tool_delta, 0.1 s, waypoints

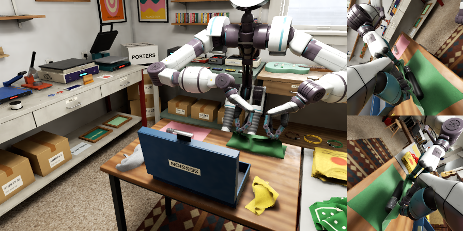R 321 556 1031, -20 90 -39, 89 -1 -46, 0, tips 22 47 154, 32 63 155, 6 58 153. L 459 558 967, -19 90 -39, 89 -1 -46, 0, tips 21 -48 154, 31 -65 155, 6 -62 154. Base. Camera 1456, -1 42 91, 100 2 0

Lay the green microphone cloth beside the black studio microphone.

R521502501501491500501t502523492i497486494m500497499 L520502501500490500500t502480493i498515494m500505497 B500500500
